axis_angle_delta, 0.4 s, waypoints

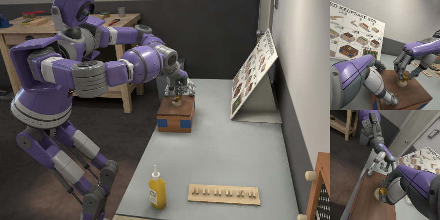R 513 -28 977, -1 -1 -100, 28 96 -1, 19, tips 15 29 124, 25 63 126, 6 64 125, -10 41 65. L 510 39 953, 7 -79 -61, -100 -4 -7, 88, tips 19 4 125, 23 -99 126, 9 -99 125, -10 -41 65. Base. Camera 740 -1145 1507, -21 86 -46, 98 21 -6

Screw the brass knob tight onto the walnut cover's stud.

right position: 0.1 0.0 0.0; rotation: 0.00 0.00 -1.00 40.0; gripper: 0.3; thumb: 0.3 1.9 -0.6; index: -0.2 -1.1 -0.4; middle: -0.1 -0.9 -0.4; ring: 0.0 0.0 -0.4
left position: 0.0 0.0 -0.5; rotation: 0.49 0.87 0.06 0.8; gripper: 8.9; thumb: -0.4 0.1 0.0; index: 0.0 0.0 0.0; middle: -0.3 0.0 0.1; ring: 0.0 0.0 0.0
base: 0.0 0.0 0.0
